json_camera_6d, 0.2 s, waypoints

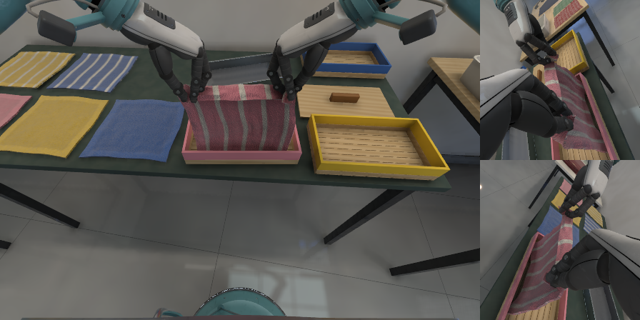R 94 -126 374, 0 57 82, -97 -21 15, 0, tips 12 46 124, 23 45 124, 5 60 125. L -93 -119 366, 0 58 82, -97 21 -15, 0, tips 15 -39 125, 22 -52 126, 4 -55 125. Base. Head 0 55. Camera 468, 0 -57 -82
{"right": {"position": [0.094, -0.126, 0.374], "rotation": [-0.258, 0.792, -0.553, -0.966, -0.210, 0.150], "gripper": 0.000, "thumb": [0.012, 0.046, 0.124], "index": [0.023, 0.045, 0.124], "middle": [0.005, 0.060, 0.125]}, "left": {"position": [-0.093, -0.119, 0.366], "rotation": [0.256, 0.790, -0.557, -0.967, 0.210, -0.146], "gripper": 0.000, "thumb": [0.015, -0.039, 0.125], "index": [0.022, -0.052, 0.126], "middle": [0.004, -0.055, 0.125]}, "base": [0.000, 0.000, 0.000], "head": [0.001, 0.958]}

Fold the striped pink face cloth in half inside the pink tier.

{"right": {"position": [0.095, -0.127, 0.387], "rotation": [-0.259, 0.792, -0.553, -0.966, -0.211, 0.151], "gripper": 0.000, "thumb": [0.017, 0.065, 0.117], "index": [0.020, 0.036, 0.119], "middle": [0.005, 0.053, 0.123]}, "left": {"position": [-0.093, -0.125, 0.383], "rotation": [0.256, 0.791, -0.556, -0.967, 0.210, -0.146], "gripper": 0.000, "thumb": [0.019, -0.072, 0.109], "index": [0.019, -0.030, 0.115], "middle": [0.004, -0.047, 0.120]}, "base": [0.000, 0.000, 0.000], "head": [0.001, 0.958]}
